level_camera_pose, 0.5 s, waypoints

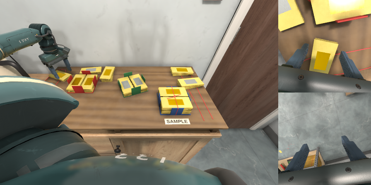R 455 238 -128, 1 100 1, 9 -1 100, 76. L -420 376 534, 0 100 -1, -40 -1 -91, 72. Base. Head 35 45. Camera 1278, 0 71 71, 100 0 0
R614560218501600501509499600076 L395594383500600499460499409072 B500500500 E500500

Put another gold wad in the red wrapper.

L395601383500600499459499409072
